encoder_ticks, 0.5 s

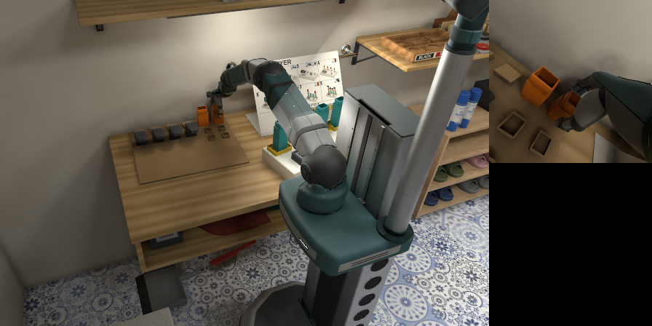R joints 88 66 56 22 5, 109 -760 858, 5 0 -100, -3 -100 -1, 48, tips 15 15 125, 24 78 125, 6 78 125. Torso joints 628. Base. Camera 547 667 1751, -29 -73 -62, -93 36 1
3046,2796,2680,2298,2107,48,15,15,125,24,78,125,6,78,125,628,0,0,2048

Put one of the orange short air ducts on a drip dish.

3046,2795,2680,2298,2107,18,16,30,123,24,68,125,6,68,124,628,0,0,2048
